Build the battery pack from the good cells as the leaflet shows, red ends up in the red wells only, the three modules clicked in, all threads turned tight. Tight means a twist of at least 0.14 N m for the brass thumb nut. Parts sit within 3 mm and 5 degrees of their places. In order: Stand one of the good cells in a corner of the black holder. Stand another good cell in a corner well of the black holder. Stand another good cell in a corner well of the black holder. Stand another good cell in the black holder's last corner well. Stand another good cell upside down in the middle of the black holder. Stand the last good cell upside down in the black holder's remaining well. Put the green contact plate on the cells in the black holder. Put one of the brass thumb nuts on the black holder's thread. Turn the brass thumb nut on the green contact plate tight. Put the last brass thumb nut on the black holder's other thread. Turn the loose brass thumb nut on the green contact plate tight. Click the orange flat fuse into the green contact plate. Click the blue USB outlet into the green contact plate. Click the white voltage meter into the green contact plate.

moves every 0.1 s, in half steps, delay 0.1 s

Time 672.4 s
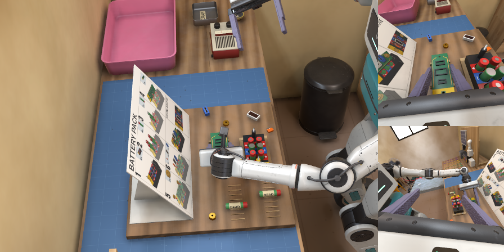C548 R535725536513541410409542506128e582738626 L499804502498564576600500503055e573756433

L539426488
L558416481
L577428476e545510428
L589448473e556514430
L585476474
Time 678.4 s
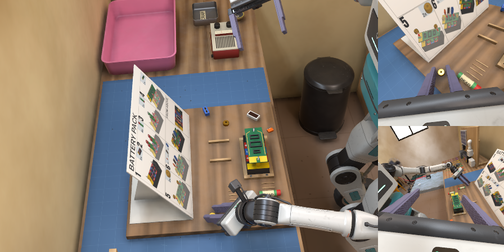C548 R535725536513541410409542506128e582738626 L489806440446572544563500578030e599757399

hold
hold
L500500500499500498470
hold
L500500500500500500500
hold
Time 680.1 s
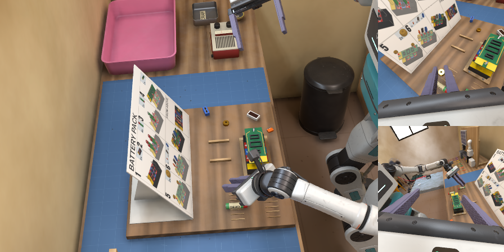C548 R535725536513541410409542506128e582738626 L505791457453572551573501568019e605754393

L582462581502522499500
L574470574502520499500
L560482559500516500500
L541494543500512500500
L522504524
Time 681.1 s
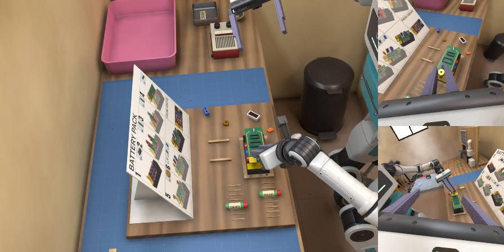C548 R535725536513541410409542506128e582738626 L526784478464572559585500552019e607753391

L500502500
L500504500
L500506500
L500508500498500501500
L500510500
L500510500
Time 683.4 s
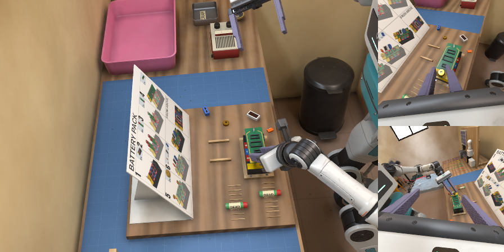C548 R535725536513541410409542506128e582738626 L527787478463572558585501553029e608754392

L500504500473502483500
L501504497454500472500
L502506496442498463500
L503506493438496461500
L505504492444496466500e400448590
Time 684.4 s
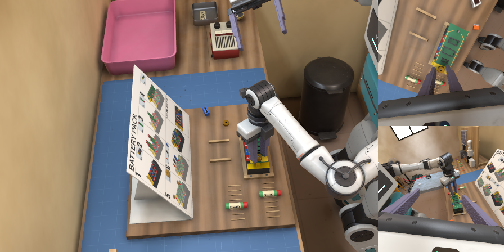C548 R535725536513541410409542506128e582738626 L527789476500600500583500556029e571740418

hold
L500500500500500500471
hold
hold
hold
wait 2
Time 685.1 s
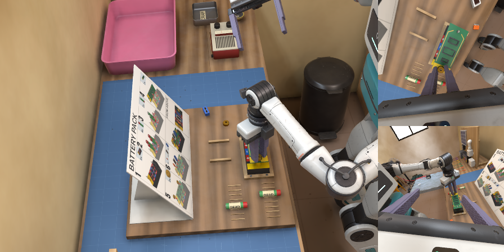C548 R535725536513541410409542506128e582738626 L527789476500600500583500556020e572740418

L501500502500518500500e497484495
L500500500500560500500e495468489
L500500500500594500500
L500500500500606500500
L500500500500608500500
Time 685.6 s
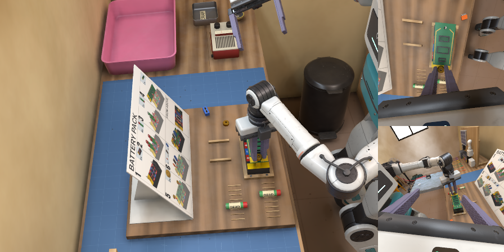C548 R535725536513541410409542506128e582738626 L527789476500600500598500518019e571736417

L500500500500608500500
L500502500500608500500
L500502500500610500500
L500502500500610500500
L500502500500608500500
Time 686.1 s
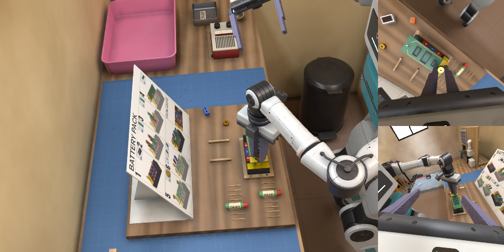C548 R535725536513541410409542506128e582738626 L527789476500600500566500425019e571732416

L500502500500608500500
L500502500500610500500
L500502500500610500500
L500502500500608500500
L500502500500590500500
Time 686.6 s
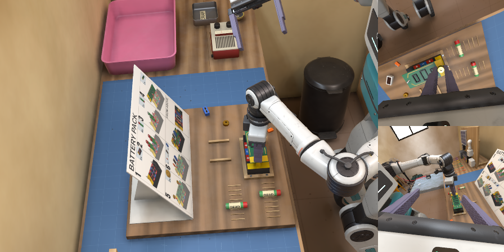C548 R535725536513541410409542506128e582738626 L527789477500600500468500405019e570730415

L500502500500550500500
hold
hold
L500502500500498500510
L500502500500498500509
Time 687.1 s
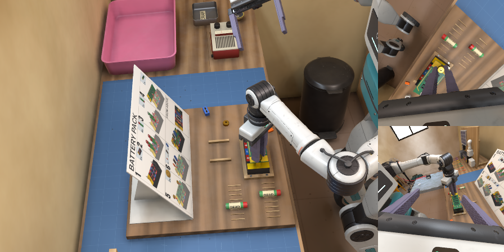C548 R535725536513541410409542506128e582738626 L527789477500600500432500427019e570729415

hold
hold
L500498500500496500500
L500498500500460500500
L498500501500414500500
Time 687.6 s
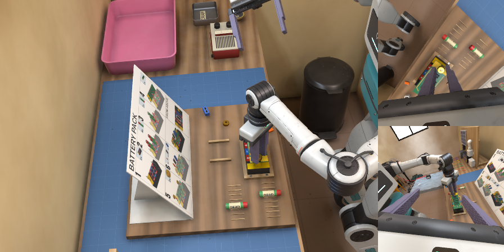C548 R535725536513541410409542506128e582738626 L528789476500600500436500423028e570729415

L498500501500390500500
L500500500500384500500
L502500499500384500500
L500500500500384500500
L500500500500384500500
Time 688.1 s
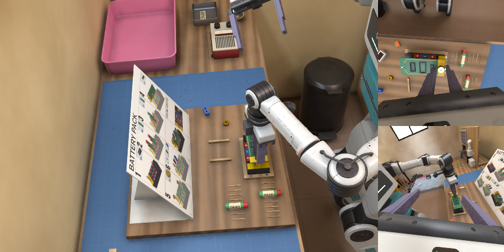C548 R535725536513541410409542506128e582738626 L527789477500600500534500406028e570731416

L500500500500384500500e502516503
L500500500500384500500
L500500500500384500500
L500500500500384500500
L500500500500384500500
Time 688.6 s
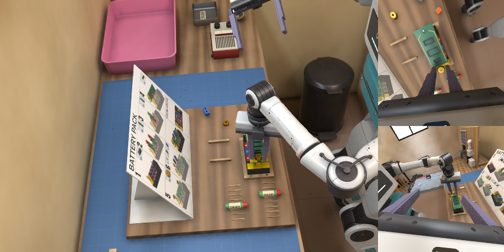C548 R535725536513541410409542506128e582738626 L527789477500600500599500489028e571734416

L500500500500384500500e502504499
L500500500500384500500e499494498
L500500500500384500500
L500500500500384500500
L500500500500384500500
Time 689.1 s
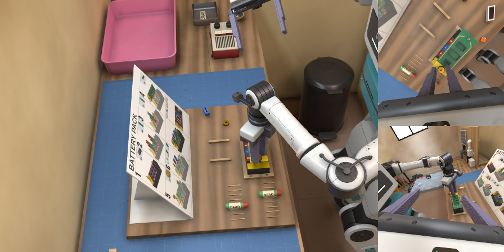C548 R535725536513541410409542506128e582738626 L527789476500600500554500584028e571735417

L500500500500384500500e499492498
L500500500500384500500
L500500500500384500500
L500502500500384500500
L500500500500384500500e497490499
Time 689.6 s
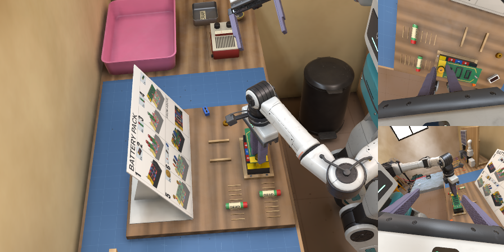C548 R535725536513541410409542506128e582738626 L527789477500600500449500586028e571736417

L500500500500384500500
L500498500500382500500
L500500500500384500500
L500500500500388500500
L500500500500424500500
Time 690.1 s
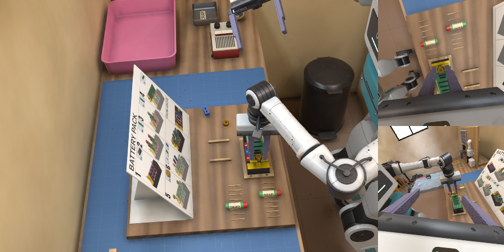C548 R535725536513541410409542506128e582738626 L527789476499600500400499493028e571737417

L500500500500470500500
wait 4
L500500500500500500472
hold
hold
hold
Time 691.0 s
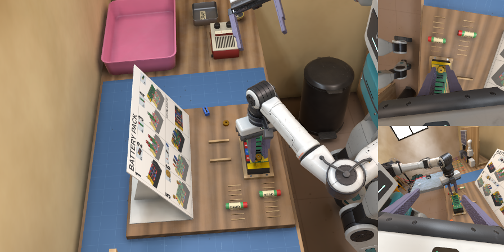C548 R535725536513541410409542506128e582738626 L527789476500600500405500470028e571738417

hold
hold
L500500500500518500500
L500500500500564500500
L500500500500600500500
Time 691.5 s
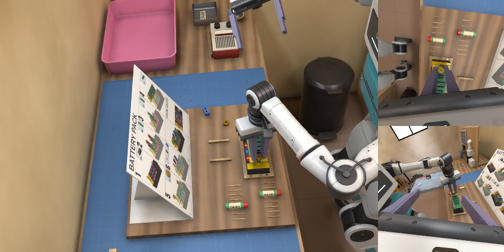C548 R535725536513541410409542506128e582738626 L527789476500600500403500475020e571738417

L500500500500614500500
L500500500500616500500
L500500500500616500500
L500500500500616500500
L500500500500616500500
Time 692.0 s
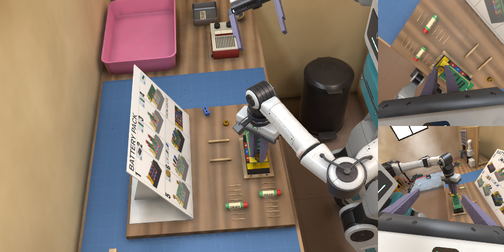C548 R535725536513541410409542506128e582738626 L527789476500600500430500571020e571734416

L500500500498616501500
L500500500498618501500
L500500500500618500500
L500500500500616500500
L500500500500616500500
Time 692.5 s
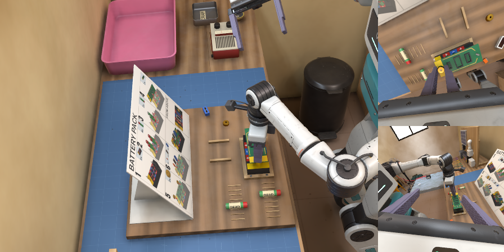C548 R535725536513541410409542506128e582738626 L527789477500600500533500594020e571731416

L500500500500616500500
L500500500500616500500
L500500500500616500500
L500500500500616500500
L500500500498618501500
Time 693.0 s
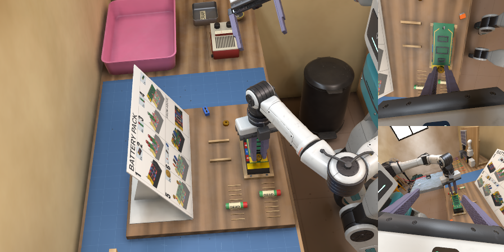C548 R535725536513541410409542506128e582738626 L527789477500600500599500513020e570729415

L500500500498618501500
L500500500500616500500
L500500500500616500500
L500500500500616500500
L500500500500616500500
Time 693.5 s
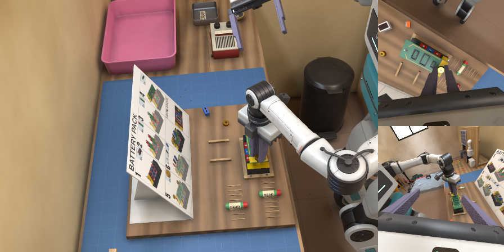C548 R535725536513541410409542506128e582738626 L527789477500600500556500417020e570727415

L500500500500616500500
L500500500500618500500
L500500500500618500500
L500500500500598500500
L500500500500552500500
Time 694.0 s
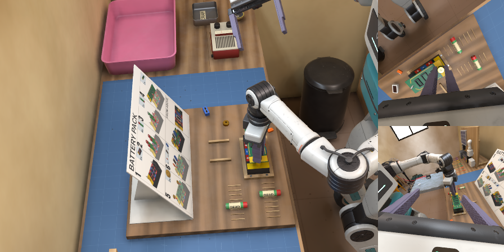C548 R535725536513541410409542506128e582738626 L527789476500600500450500413020e570725415

hold
L500500500500502500500
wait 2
L500500500500500500510
L500500500500500500507
hold
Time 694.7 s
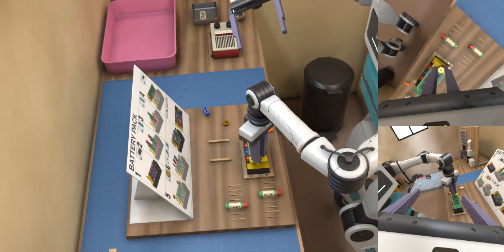C548 R535725536513541410409542506128e582738626 L527789476500600500431500427020e570725415

hold
L500500500500482500500
L500500500500436500500
L500500500500398500500
L500500500500386500500
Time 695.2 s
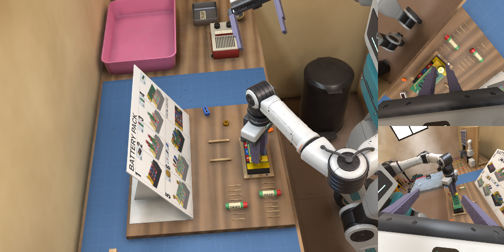C548 R535725536513541410409542506128e582738626 L527789476500600500449500414027e570725415

L500502500500384500500
L500502500500384500500
L500500500500384500500
L500498500500384500500
L500500500500384500500
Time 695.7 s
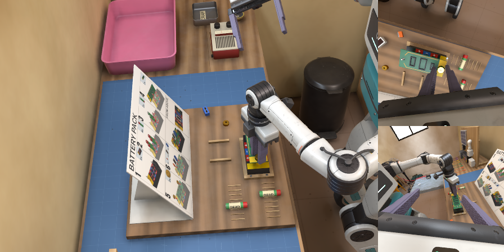C548 R535725536513541410409542506128e582738626 L527790476500600500553500415027e570727415

L500500500500384500500e500500500
L500500500500384500500
L500500500501384502500
L500500500501384502500
L500500500500384500500
